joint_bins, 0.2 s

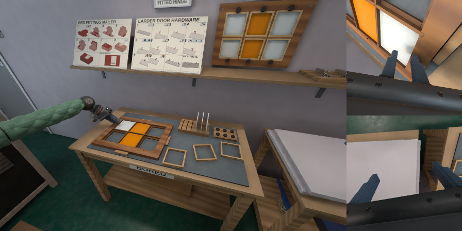R joints -59 85 81 126 101 -109 33, 485 -559 287, 0 0 -100, 0 100 0, 110. L joints 68 68 -73 88 115 -61 6, 833 476 55, 25 -59 -77, 14 81 -58, 28. Torso joints 446. Base. Head 6 32. Camera 147 9 566, 84 9 -54, 10 -99 0

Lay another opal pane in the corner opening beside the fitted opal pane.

128 128 128 128 128 128 128 255 136 129 122 130 130 127 130 65 127 128 128 128 128 128
